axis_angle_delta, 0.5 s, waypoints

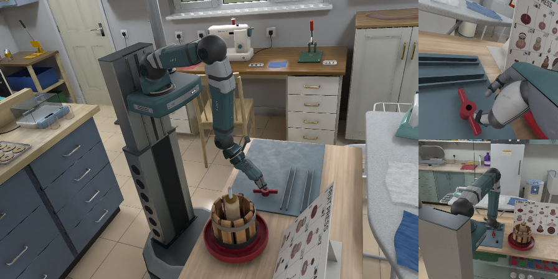R 527 2 851, 15 29 -94, 89 -45 1, 18, tips 16 24 124, 16 69 125, 6 43 74. Base. Camera 1038 -835 1699, -57 64 -53, 79 59 -14

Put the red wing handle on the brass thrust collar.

position: 0.3 1.1 -1.4; rotation: 0.91 -0.18 0.36 0.9; gripper: 2.4; thumb: 0.0 -0.5 0.1; index: 0.0 0.5 0.1; middle: 0.0 0.0 0.0
